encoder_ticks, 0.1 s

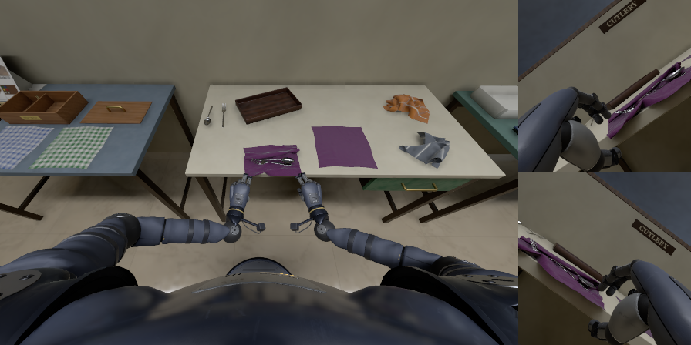R joints 11 43 -68 93 -84 -51 128, 484 -175 860, 75 14 -64, 63 12 77, 44, tips 15 18 124, 24 76 125, 6 77 125, -10 40 66, -21 39 59. L joints 33 27 -100 90 -63 -75 119, 481 48 861, 76 -12 -64, -63 10 -77, 44, tips 15 -17 124, 24 -76 125, 6 -76 125, -10 -40 66, -22 -39 60. Torso joints 825. Base. Head 0 57. Camera 118 0 1523, 54 0 -84, 0 -100 0
2169,2542,1275,3111,1088,1467,3506,44,15,18,124,24,76,125,6,77,125,-10,40,66,-21,39,59,2418,2357,910,3066,1328,1194,3401,44,15,-17,124,24,-76,125,6,-76,125,-10,-40,66,-22,-39,60,825,0,0,2048,2048,2700

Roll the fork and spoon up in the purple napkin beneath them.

2203,2519,1283,3064,1091,1499,3524,44,15,18,124,24,76,125,6,76,125,-10,40,66,-21,39,59,2433,2347,926,3025,1337,1230,3422,44,15,-18,124,24,-76,125,6,-76,125,-10,-40,66,-21,-39,60,825,0,0,2048,2048,2700
